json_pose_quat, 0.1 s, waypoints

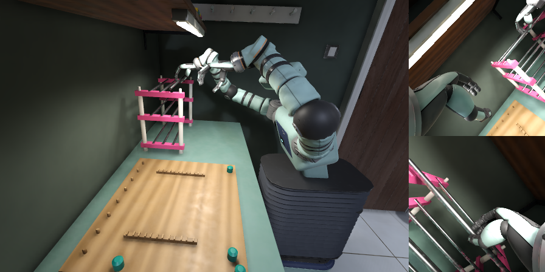R 713 -185 339, 41 -1 -91, 91 7 41, 8, tips 12 32 104, 19 54 106, 3 52 106. L 541 170 385, 42 -7 -90, -89 16 -43, 40, tips 13 -11 105, 17 -64 105, 4 -65 106. Base. Camera 509 869 512, 5 -90 -42, -100 -7 4
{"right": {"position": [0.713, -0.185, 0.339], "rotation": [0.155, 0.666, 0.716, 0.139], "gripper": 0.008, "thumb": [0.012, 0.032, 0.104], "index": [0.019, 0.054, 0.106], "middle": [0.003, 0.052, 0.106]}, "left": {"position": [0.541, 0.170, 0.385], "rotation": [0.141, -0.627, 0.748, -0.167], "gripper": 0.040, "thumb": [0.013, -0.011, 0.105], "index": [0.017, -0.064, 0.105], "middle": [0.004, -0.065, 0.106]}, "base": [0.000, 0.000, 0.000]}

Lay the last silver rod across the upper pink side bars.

{"right": {"position": [0.713, -0.185, 0.332], "rotation": [0.154, 0.672, 0.711, 0.135], "gripper": 0.000, "thumb": [0.012, 0.038, 0.102], "index": [0.019, 0.052, 0.106], "middle": [0.003, 0.048, 0.104]}, "left": {"gripper": 0.041, "thumb": [0.013, -0.011, 0.104], "index": [0.018, -0.065, 0.106], "middle": [0.004, -0.065, 0.105]}, "base": [0.000, -0.001, 0.000]}
